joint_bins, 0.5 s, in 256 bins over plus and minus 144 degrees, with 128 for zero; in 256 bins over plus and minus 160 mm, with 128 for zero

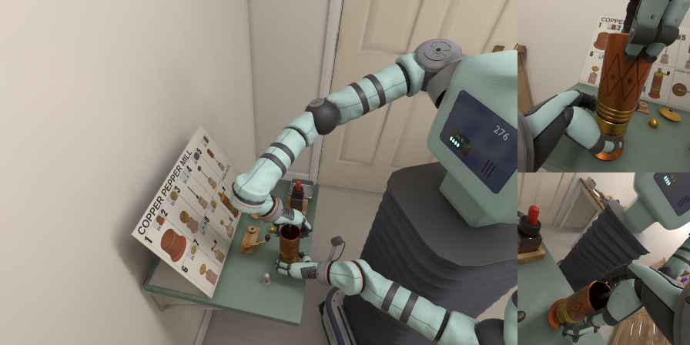R joints 71 15 -64 48 148 -132 -74, 446 -42 1007, 0 0 -100, -98 18 0, 50, tips 13 7 105, 21 70 105, 5 70 106. L joints 19 18 -50 85 3 -28 107, 446 -38 888, 14 -81 -58, -99 -17 0, 47, tips 13 -10 104, 20 -69 105, 6 -69 105. Torso joints 390. Base. Camera 595 397 1686, -12 -70 -70, -98 20 -3

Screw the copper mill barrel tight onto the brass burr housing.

118 141 134 150 111 161 152 105 128 134 127 128 124 128 128 124 128 128 128 128 128 128 128 128 101 128 128 128 128 128 128 127 128 128 128 128 128 128
